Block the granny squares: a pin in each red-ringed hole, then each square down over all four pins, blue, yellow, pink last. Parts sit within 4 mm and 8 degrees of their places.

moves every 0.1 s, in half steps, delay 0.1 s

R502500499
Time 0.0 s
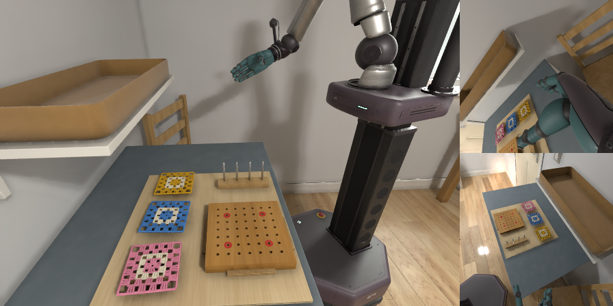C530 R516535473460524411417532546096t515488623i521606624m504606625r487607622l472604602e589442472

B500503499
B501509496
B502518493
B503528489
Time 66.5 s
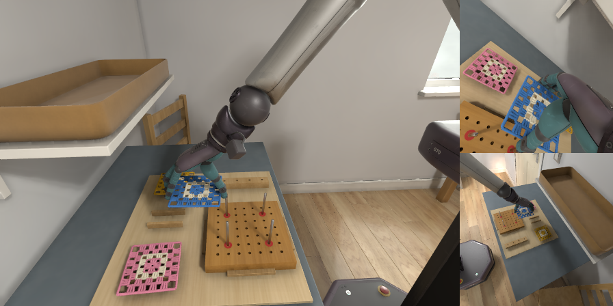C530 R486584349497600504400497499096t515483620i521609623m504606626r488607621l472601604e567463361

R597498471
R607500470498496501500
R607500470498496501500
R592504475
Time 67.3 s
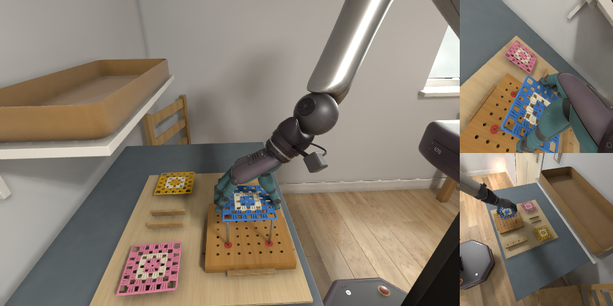C530 R510587342497600503400497495096t515483620i521609623m504606626r488607621l472601604e575463379

hold
hold
R503504503499498503500
R503508507
R503508507
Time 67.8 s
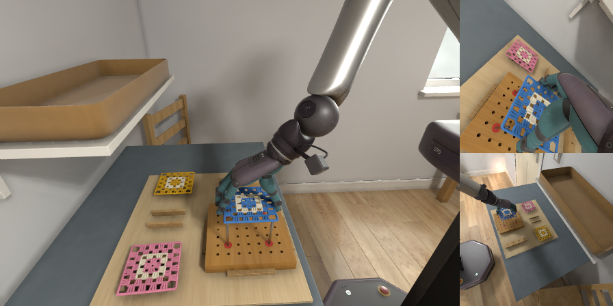C530 R510588343496600502400496495096t515483620i521609623m504606626r488607621l472601604e575464381

R503506505498500501500
R501506502
R503508501e496514515
R502510499
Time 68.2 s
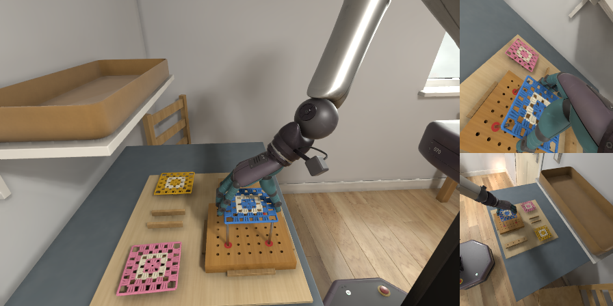C530 R510589343496600502400496495096t515483620i521609623m504606626r488607621l472601604e575466383

R502510499
R502508499
hold
hold
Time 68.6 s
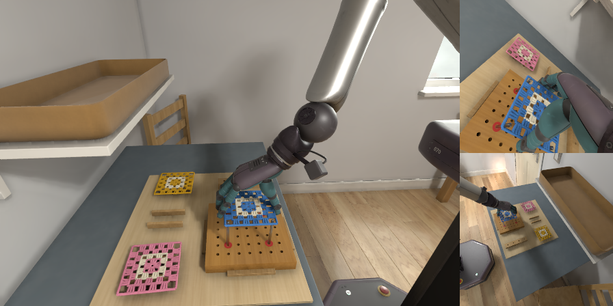C530 R510591343496600502400496495096t515483620i521609623m504606626r488607621l472601604e574468384

hold
R501510502
R501522502
R499538503502500499500
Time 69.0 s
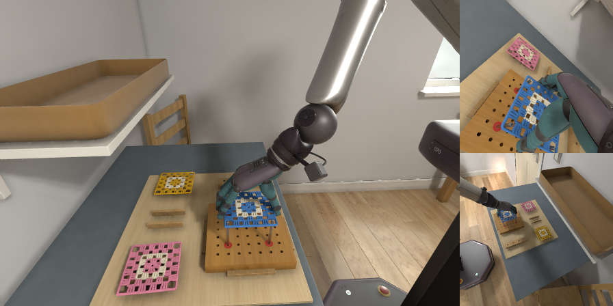C530 R510593343496600502400496495096t515483620i521609623m504606626r488607621l472601604e573469385

R498548501
R498550501502500499500
R500548500502500499500
R500536500
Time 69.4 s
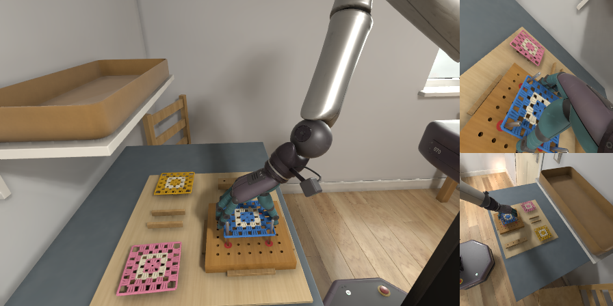C530 R510601343497600503400497495096t515483620i521609623m504606626r488607621l472601604e568477386

R500524500t499503501i501495502m500498500
R500514500t500501500i500498501m500499500r500499500e494518505
Rt500499499i500501499m500501499r500501499l500501500e498510505
Rt500497498i500503498m500503499r500504498l500502499
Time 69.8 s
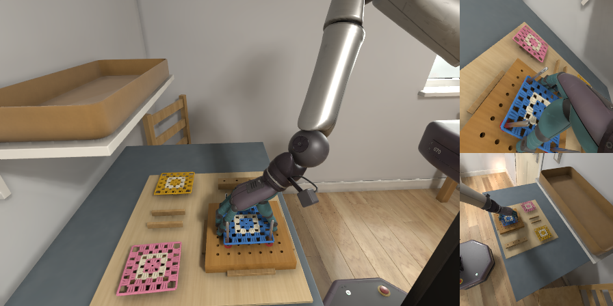C530 R509604343497600503400497495096t516482620i521610622m504606625r488607621l472601604e566481387

Rt501495497i500506496m500506497r500506497l500504498
R500500500t500492495i500512492m500510494r500510495l500513491
Rt497496497i500510493m500510493r500508495
Rt499499499i500506495m500507496
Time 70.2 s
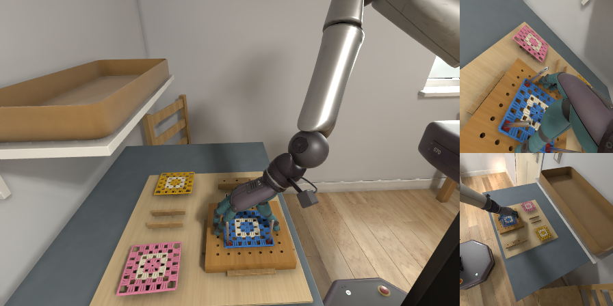C530 R509605343497600503400497495096t515474615i521618617m504616619r488617616l472610598e566481387

Ri500500499l500504497
R503488501l499504497
R503468501
R503438501
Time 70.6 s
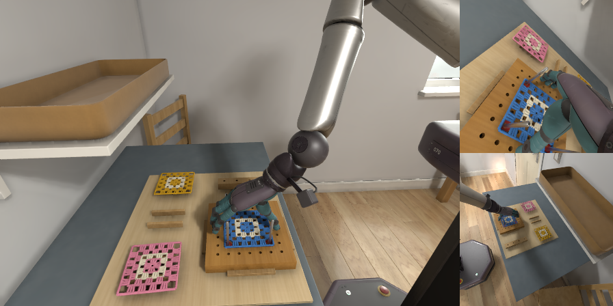C530 R509603343497600503400497495096t515476616i521618616m504619618r488619614l472615594e567479387

R502410499l500501499e543414465
R492398510e552404456
R473402528e553410452
R449426552e536436455
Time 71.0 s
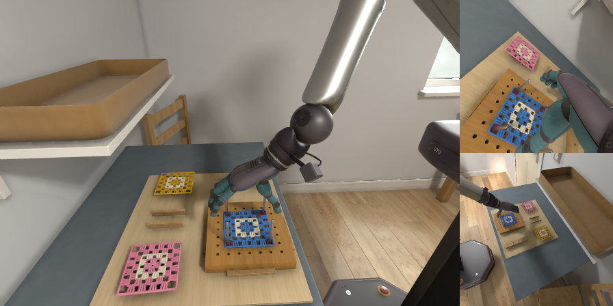C530 R508588345497600503400497495096t515475616i521618616m504619618r488619614l472615595e575464380

R426456574e511472466
R411480589e486498474
R406494596
R404498597503498501500
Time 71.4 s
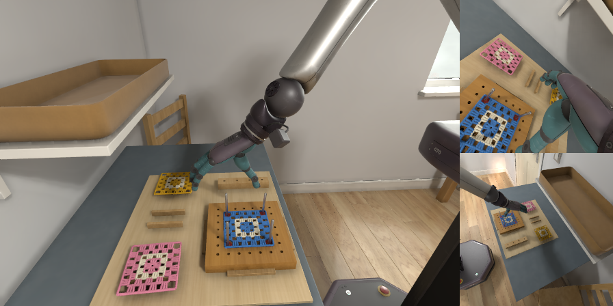C530 R492582361497600503400497495096t515475616i521618616m504619618r488619614l472615595e575461374

R404498597
R404496597
R404496597
R404502597
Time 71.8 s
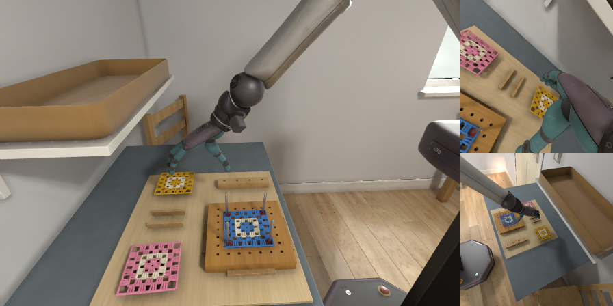C530 R477582376497600504400497494096t515475616i521618616m504619618r488619614l472615595e565467366

R404512593
R413534578
R428562553
R449576528
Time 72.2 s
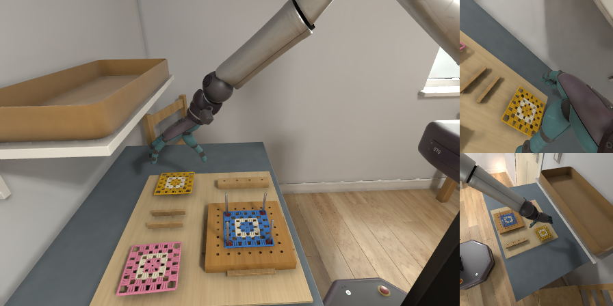C530 R461587390498600504400498494096t515475616i521618616m504619618r488619614l472615595e555483366

R467572511
R481552502
hold
hold
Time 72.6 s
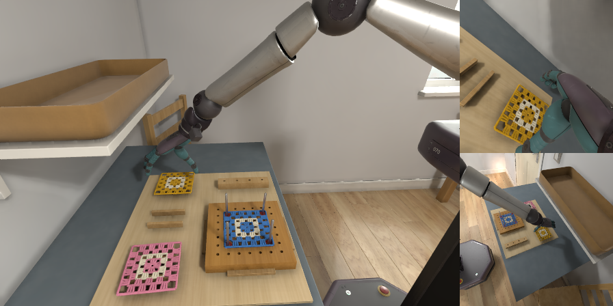C530 R456598391497600504400497494096t515475616i521618616m504619618r488619614l472615595e551493368

R502500499
hold
hold
R503514501e494516501
R502530504e492528502
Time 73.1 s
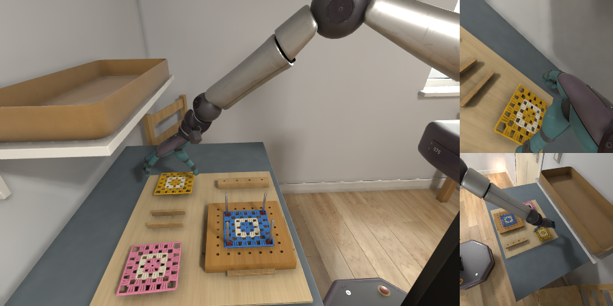C530 R456598391497600504400497494096t515475616i521618616m504619618r488619614l472615595e551494368

R502548504498502501500e490540507
R502556504
R503550503498504501500
R503536503
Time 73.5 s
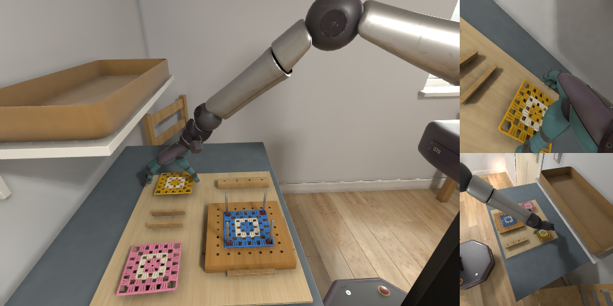C530 R456608392497600503400497495096t515475616i521618616m504619618r488619614l472615595e549501370

R503520501
hold
hold
Rt500502501i500496503m500495503r500496503l500495504
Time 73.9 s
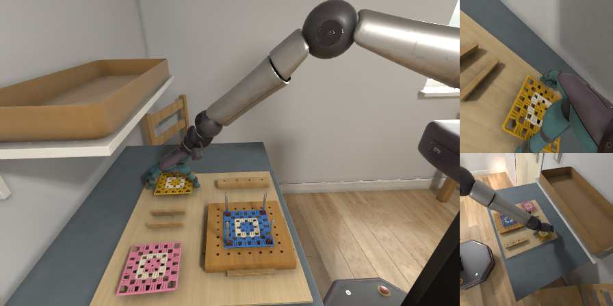C530 R456610392497600503400497496096t515475616i521618616m504619618r488619614l472615595e549503370

Rt500505503
Ri500495503m500495503r500495503l500494504
Ri500495503m500495503r500495503l500492505
Rt500502501i500495503m500495503r500495503l500493504
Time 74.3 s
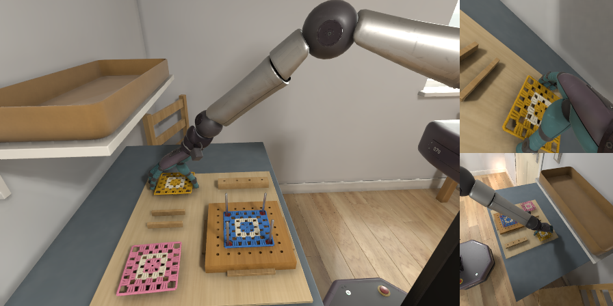C530 R456610392497600503400497496096t515480619i521613620m504613622r488613618l473604602e549503370

Rt500502501i500496503m500495503r500496503l500495503
Rt500498499i500495503m500495503r500495503l500495503
Rt500497498i500499500m500495501r500495502l499495502
Rm500495501r500494501l500497502
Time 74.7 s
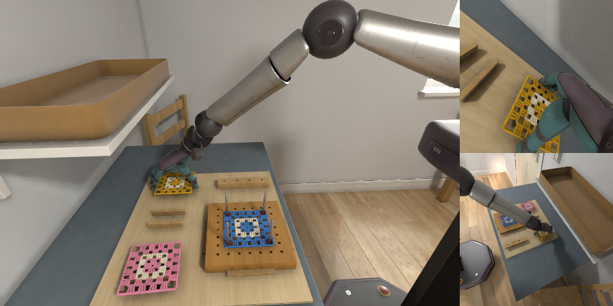C530 R456610392496600503400497496096t515479618i521609623m504606625r488607622l473595607e549503370

Rm500495500r500495500l500497501
R504500500m500495500r500496500l500490502
Rm500495500r500501500l500494501
Rt500502501i500496501m499500500r499500500l499511496
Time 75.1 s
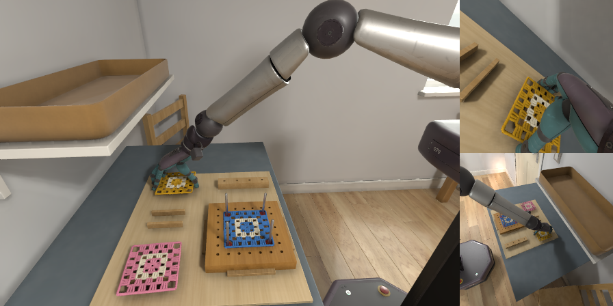C530 R456610392496600503400496496096t516478617i521608623m504601625r488603622l473584611e549502370

Rt499506502i500494502m500499500r500499500l499516494
Ri500496501r500499500l499512495
Rt500505502r500499500
hold
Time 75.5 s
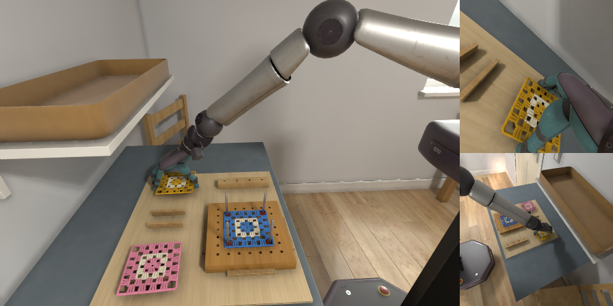C530 R456610392496600503400496496096t515479618i521607624m504601625r488603622l473597606e549502371

hold
R502484499
R502464499
R502434499
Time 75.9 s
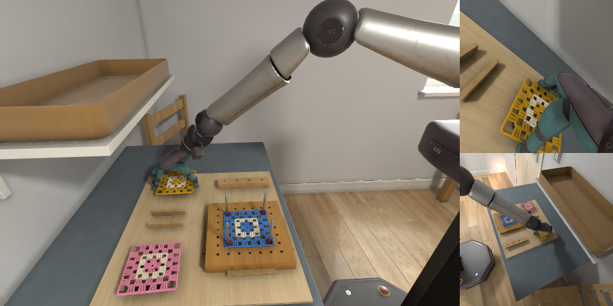C530 R456606392496600503400497496096t516479618i521606624m504601625r487603621l473596607e550501370

R504410498
R512392492
R524388480t498504502i500498501r500499500
R548408456
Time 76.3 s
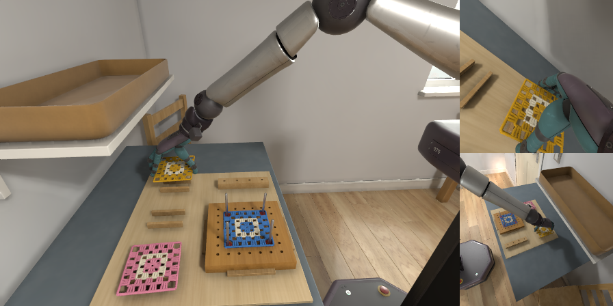C530 R458591391496600503400496496096t516479618i521606624m504602625r487603621l473596607e553488367

R573440433
R592470418
R598488413
R601498409
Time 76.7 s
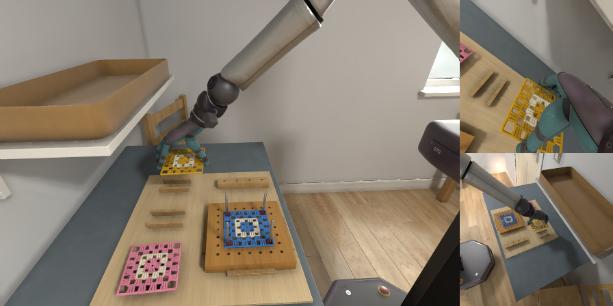C530 R471584378496600503400496496096t515479619i521607624m504602625r487603621l473596606e562471366

R600502407499498498500t500503501r500497501
R600502407
R601500409
R601500409e544486552
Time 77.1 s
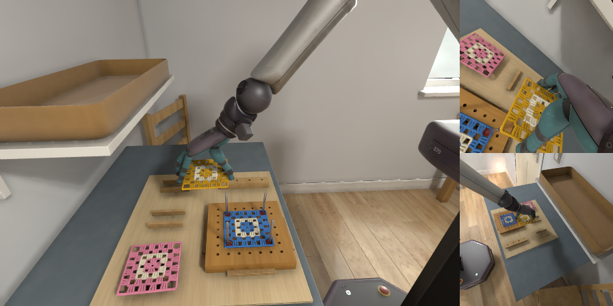C530 R490584361496600503400497495096t515479618i521607624m504602625r487603622l473596606e571464373

R599500410500498500500e535490543
R595502414e526494528
R586502423e515496513
R564514442
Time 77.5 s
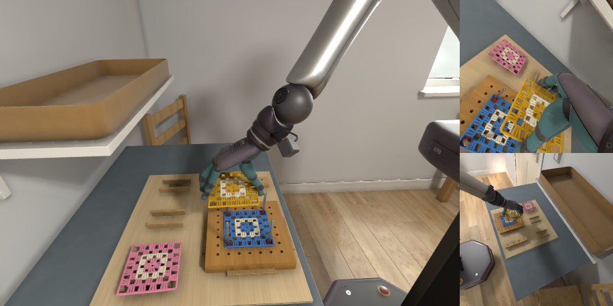C530 R506584346496600503400496495096t516479618i521607624m504602625r487603622l473596606e577462380

R542522463
R520520482
hold
R504502498
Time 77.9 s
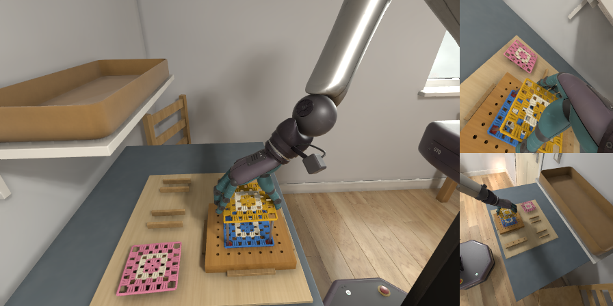C530 R509587343496600503400497495096t516479618i521607624m504602625r487603622l473596606e575465381

hold
R503500501
hold
R501502502492500502500
R502504504480500505500
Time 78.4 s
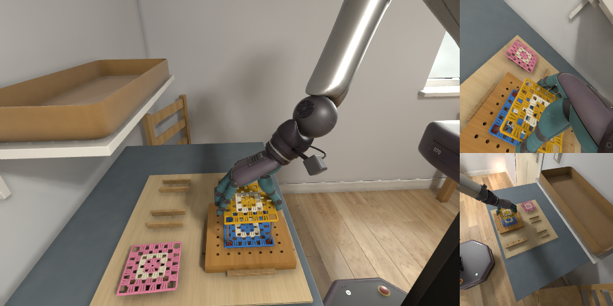C530 R509588342496600502400496495096t516479618i521607624m504602625r487603622l473597606e575465382

R503504505476500505500
R504504505482500504500
R503504501
R502506499
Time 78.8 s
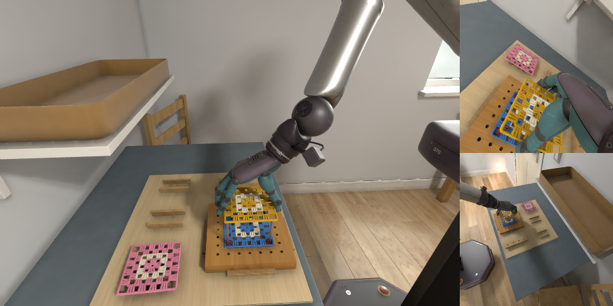C530 R509589343494599491400494495096t516479618i521607624m504602625r487603622l473597606e578470392

R502508499
R501510502
R501510502
hold
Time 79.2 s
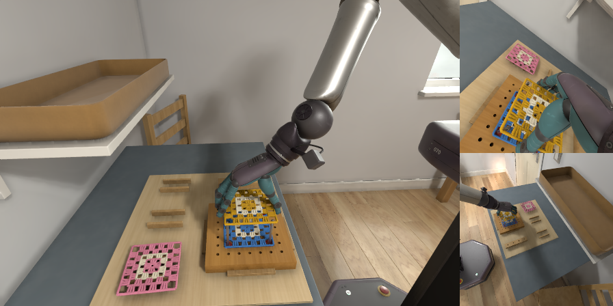C530 R509591343494599491400494495096t516479618i521607624m504602625r487603622l473597606e577472393

R502502499
hold
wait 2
R502510499503500501500
R502522499506500499500
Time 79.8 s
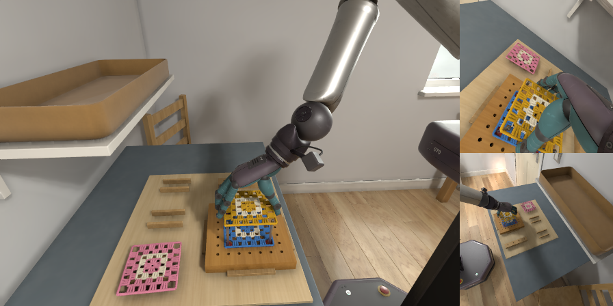C530 R509591343494599492400493495096t516479618i521607624m504602625r487603622l473597606e577473393

R501538497510498498500
R499548498514498496500
R499552498514498498500e460536485
R499548498513500499500e463538486
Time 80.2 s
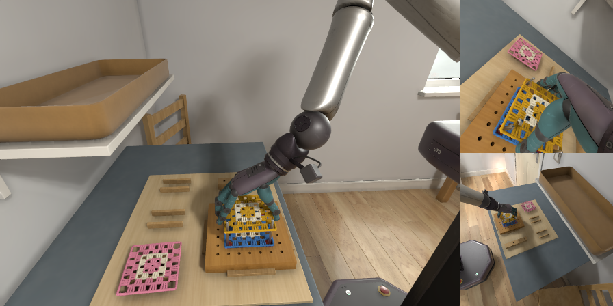C530 R509598343496600497400495494096t516479618i521607624m504602625r487603622l473598606e571478390

R500536500510500498500e473528490
R502526499506500499500t498502501i500499501r500499500l500501500e480520490
R502514499t500501500m500499500e489512494
R500508500t500499499i500501499m500501500r500501500e492508497
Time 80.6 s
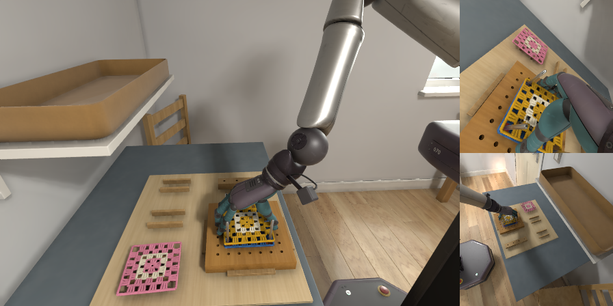C530 R509604343496600503400497494096t515478618i521607624m504602625r487603621l472598606e567482389

Rt499498498i500504498m500504500r500503500l500502499e497504499
Rt501496498i500509496m500506500r500506499l500504498
Rt500492495i500514492m500515493r500514493l500513492
Rt498495497i500508494m500515492l499516489
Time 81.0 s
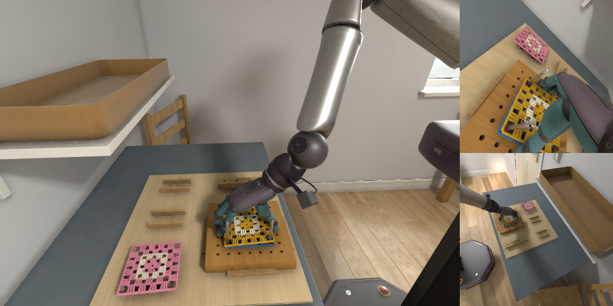C530 R509605343496600503400496494096t516474616i521610622m504607625r487608621l472601604e567482389

Rt499502500i500506495m500511493r500509495
Rt500505502m500503498l500505496
R502488499t501504502
R502470499
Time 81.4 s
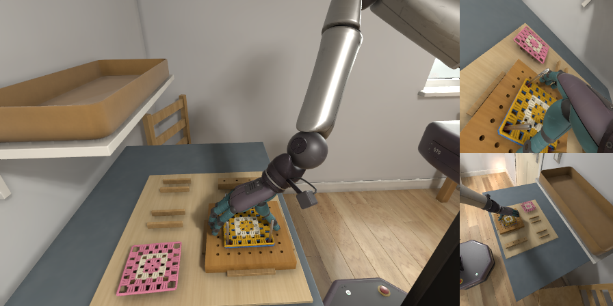C530 R509605343496600503400496494096t515475615i521618617m504620617r487619615l472615594e567482389

R502444499e522444481
R502418499e536418468
R494402496e543404449
R479398488502498499500e542402428
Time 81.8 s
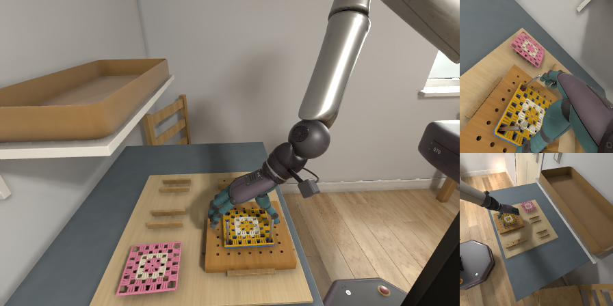C530 R508593343496600503400496494096t515475616i521618616m504619617r487619615l472615594e572470384

R452416472e517426413
R422448455e484464404
R399478443500498500500e457496401
R390494438e446516397
